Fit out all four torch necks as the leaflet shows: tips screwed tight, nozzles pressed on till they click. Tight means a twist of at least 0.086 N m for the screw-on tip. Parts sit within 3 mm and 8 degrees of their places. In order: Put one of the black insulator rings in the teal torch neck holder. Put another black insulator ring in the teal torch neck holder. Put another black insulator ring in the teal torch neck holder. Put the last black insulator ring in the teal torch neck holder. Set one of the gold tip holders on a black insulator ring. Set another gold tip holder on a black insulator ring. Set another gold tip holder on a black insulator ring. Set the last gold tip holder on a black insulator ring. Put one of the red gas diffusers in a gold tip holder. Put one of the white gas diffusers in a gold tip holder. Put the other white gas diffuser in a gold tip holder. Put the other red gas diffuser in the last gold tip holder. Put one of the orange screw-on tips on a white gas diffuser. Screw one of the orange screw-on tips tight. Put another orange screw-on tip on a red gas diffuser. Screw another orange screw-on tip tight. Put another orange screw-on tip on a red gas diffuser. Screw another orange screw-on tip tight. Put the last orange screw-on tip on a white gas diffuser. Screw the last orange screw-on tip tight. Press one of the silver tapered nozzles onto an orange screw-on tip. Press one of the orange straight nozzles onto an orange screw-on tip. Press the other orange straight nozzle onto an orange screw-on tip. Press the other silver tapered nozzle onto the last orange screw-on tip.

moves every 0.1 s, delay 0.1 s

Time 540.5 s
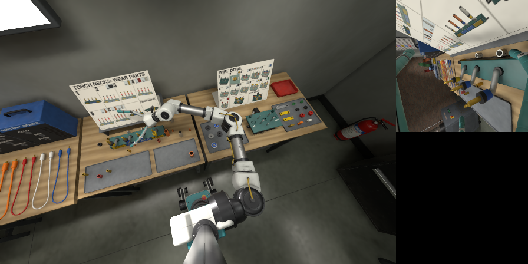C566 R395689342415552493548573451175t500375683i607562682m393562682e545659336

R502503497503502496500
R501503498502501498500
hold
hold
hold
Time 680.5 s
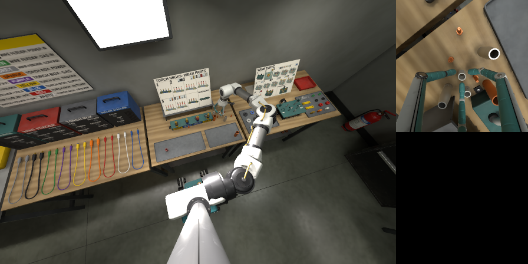C566 R549764416500600500426500433031t500479700i519511699m481511699e589656343

Rt500505500i496498500m504498500
Rt500505500i496498500m504498500
Rt500505500i496498500m504498500
Rt500505500i496498500m504498500
Rt500501500i500499500m504498500
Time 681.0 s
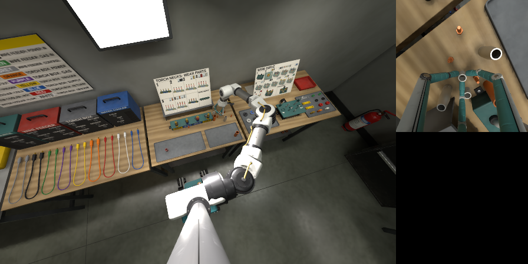C566 R549764416500600500426500433019t500486700i514509700m486509699e589656343

R500499498t500504498i496497498m504497498
Rt500508497i490494496m508494496
Rt500512495i485492494m513492494
R500499498t500511496m513492495
hold
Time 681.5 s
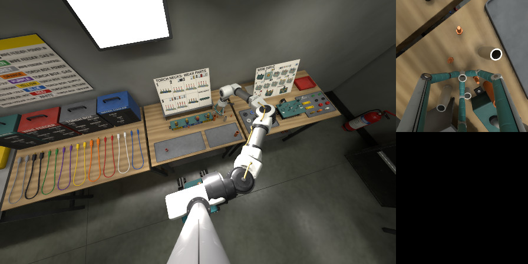C566 R549764416500600500426500433016t500488699i513508699m487508699e589656343

hold
Ri487491495
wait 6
R499498499
hold
hold
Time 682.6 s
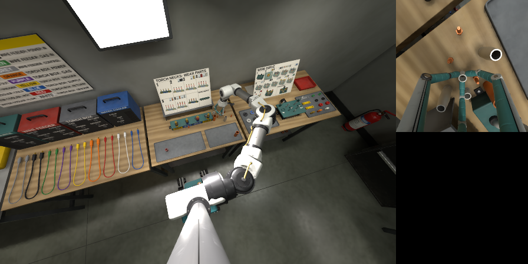C566 R549764416500600500426500433016t500488699i513508699m487508699e589656343

R499492499
R498484498
R495471495
R491460491
R484450486
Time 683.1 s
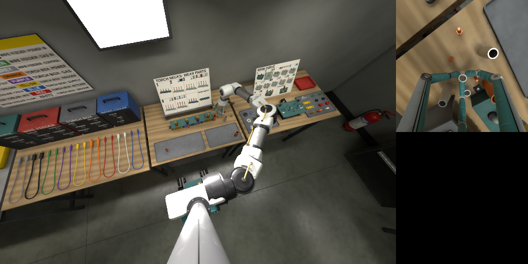C566 R548757415500600500426500433016t500488699i513508699m487508699e591652342

R479445482
R475444479e505474495
R473444477e502472496
R469446474e501474496
R467449472t500509497i486492495m513493495
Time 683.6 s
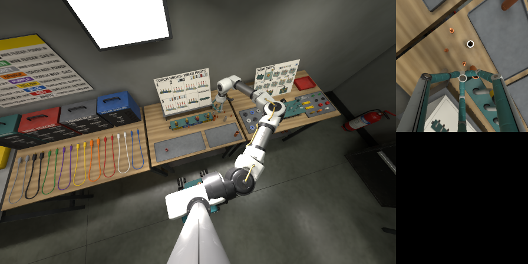C566 R539737408500600501426501433016t500488699i513508699m487508699e594641340

R465455470
R465461470
R466471471
R470480474
R477491480
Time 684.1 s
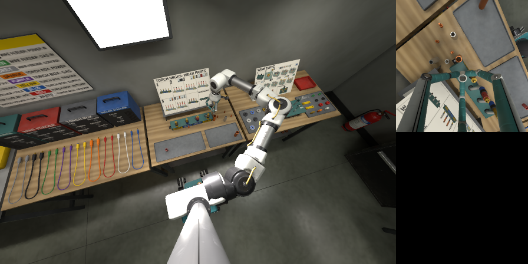C566 R525720397500600501426501433016t500488699i513508699m487508699e592634339

R484497486
hold
R496500496
hold
hold
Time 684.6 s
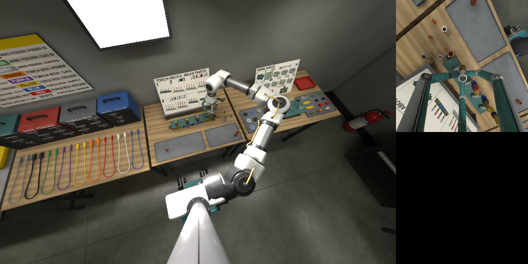C566 R520719392500600500426500433016t500488699i513508699m487508699e591633340

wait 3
R499505499499500501500
R498510499
R498513499499500501500
R498513499
R499513498
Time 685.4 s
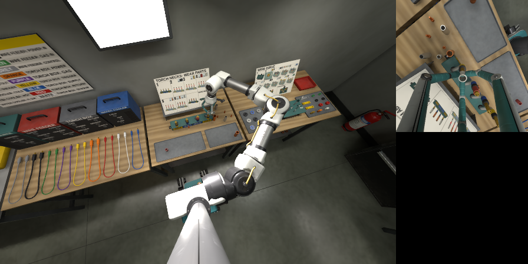C566 R520723392499600499426499433016t500488699i513508699m487508699e591635341

R499514498
R500516498
R499519499
R499517499e500505501
R499513499
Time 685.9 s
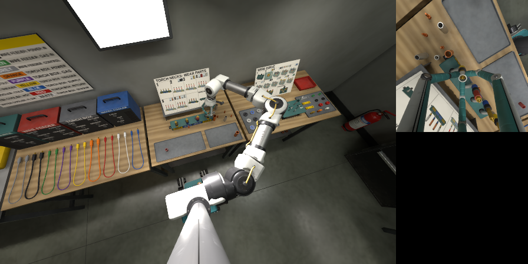C566 R520730392499600499426498433016t500488699i513508699m487508699e590638341

Rt500508498i485493495m513492495
hold
hold
R500500499500499500500t500507498i489494496m510495496
R500500499500498500500t500502499i497498499m504498499
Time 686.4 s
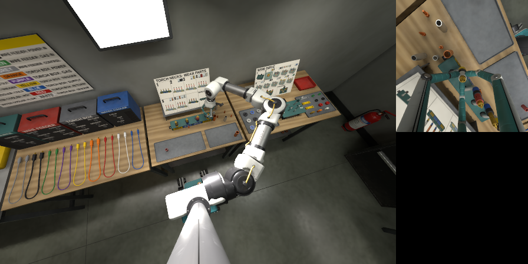C566 R520733392499600499426499433016t500487699i512508699m487508699e590638342

Rt500499500i501500500m500501500
Rt500499500i501501500m499501500
Rt500498500i501501500m499501500
Rt500497500i502501500m498501500
Rt500493500i505502500m495502500
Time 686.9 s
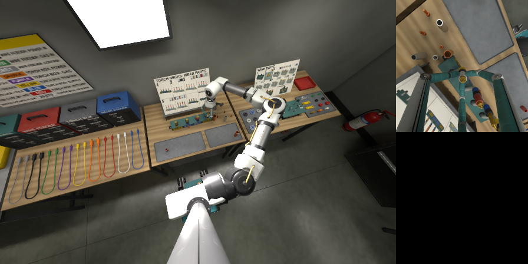C566 R520733392499600499427498432020t500485699i514510699m485509699e590638342

R499498498t500493500
hold
hold
Ri501500500
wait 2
R499492498t500499500i501500500m499501500
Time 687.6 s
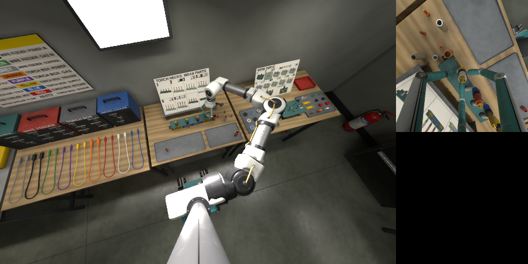C566 R520733392499600499427498432033t500477699i520512699m480511699e590638342

R499485499
R502476503501500501500
R507473509
R517477522501499502500
R525486533501498503500
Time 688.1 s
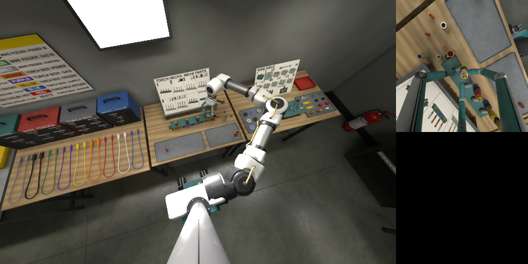C566 R522725395498600500427498432034t500477699i520512699m479512699e592636340

R531502542501498504500
R532518543502497505500
R529535537503497505500
R523546529503497505500
R516552520503498505500e500527503
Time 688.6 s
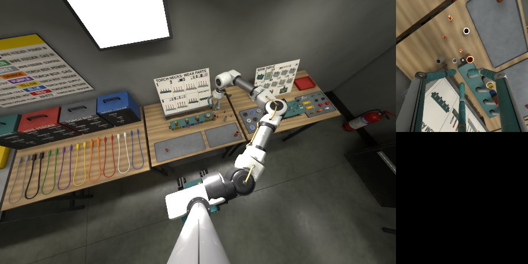C566 R534733412491600501430494429035t500477699i520512699m479512699e593644340

R511553513503498504500
R506548506503498504500
R504541502
R502530500
R500520499501500501500
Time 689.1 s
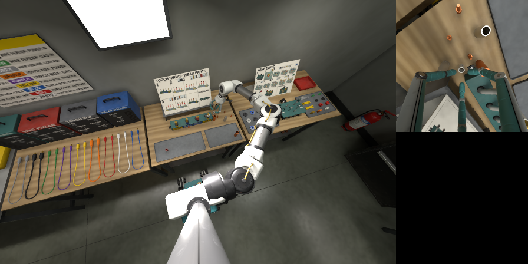C566 R537753416486599503432493427035t500477699i520512699m479512699e593653341

R499510499
hold
R499499499501500500500
hold
hold
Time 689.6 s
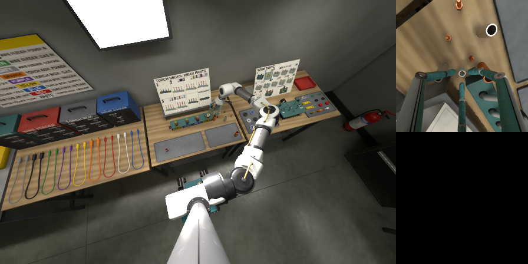C566 R537756416485599504432493427035t500477699i520512699m479512699e593654341

hold
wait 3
R498505498
R497511498
R497516498
R497517499
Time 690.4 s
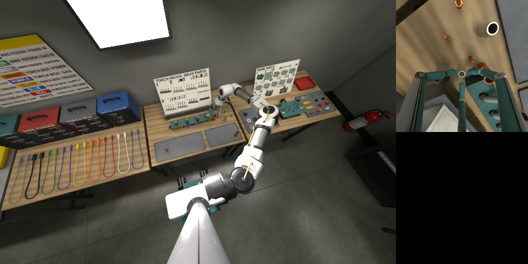C566 R536759416485599504432493427035t500477699i520512699m479512699e592656342

R497514500
R497511499t500502500i498499500m502499500
R498507499t500504500i496498500m503498500
R498503499m503498500
Rt500504500i496498500m503498500
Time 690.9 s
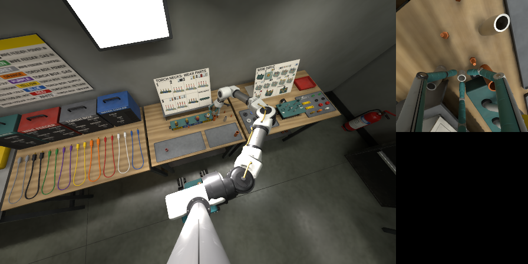C566 R536764416485599504432493427028t500480699i517510699m482510699e590658342

Rt500504500i496498500m503498500
Rt500504500i496498500m503498500
Rt500504500i496498500m503498500
Rt500504500i496498500m504498500
Rt500501499i498498499m502499499
R500495498t500505498i493495497m507496497
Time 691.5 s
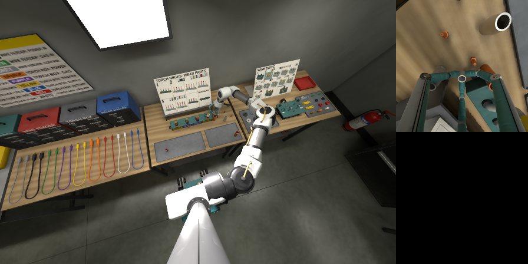C566 R535764416485599504432493427019t500485699i513508700m485509700e590658342

R501489498t500509497i488493495m512493495
R502479498t500510497i486493495m513492496
R502469497m513492496
R499458494m513492495
R494450491i488494495e508478496
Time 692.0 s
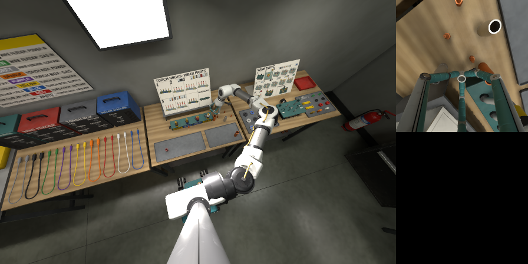C566 R536756416485599505432493427016t500486699i511507699m486508699e593654341

R485444487e506474496
R476442483499500499500
R469443479
R462447476499500498500
R456453474
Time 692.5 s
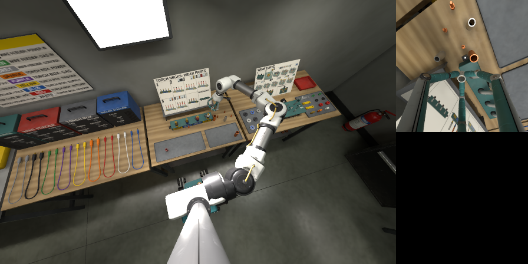C566 R526733409486599504432494427016t500486699i511507699m486508699e594643340

R451458473
R447463472499500499500
R445468471499500499500e474480511
R443474469499500498500
R441478469
